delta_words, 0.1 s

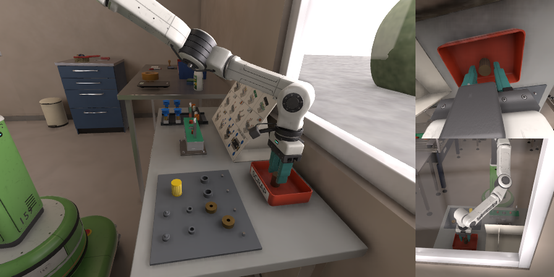R 217 348 470, 0 100 0, 16 0 -99, 40. Base. Camera 395, 2 45 89, 100 -3 0

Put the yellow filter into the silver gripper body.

R up 9 B500500500
